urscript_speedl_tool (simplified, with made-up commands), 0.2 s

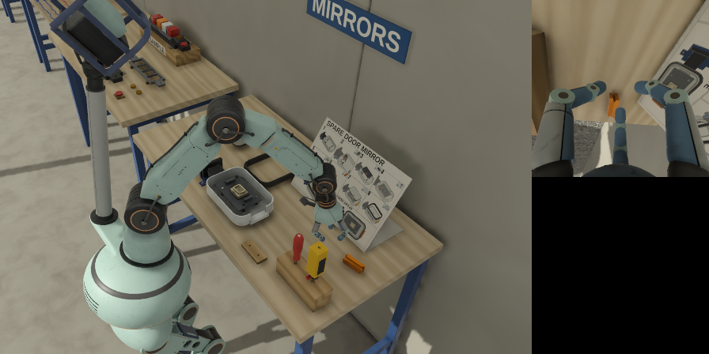R 241 1151 1057, 20 98 4, 88 -19 42, 47, tips 0 -32 147, 27 16 146, -27 16 147. Base. Camera 1241, 2 65 76, 100 -2 0

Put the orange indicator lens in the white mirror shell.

speedl(in_tool([-0.212, 0.094, 0.086, 0.46, 0.18, -0.88]), a=5)
rq_move(170)
set_thumb([0.000, 0.000, 0.000])
set_index([0.000, 0.000, 0.000])
set_middle([0.000, 0.000, 0.000])
set_base([0.000, 0.000, 0.00])
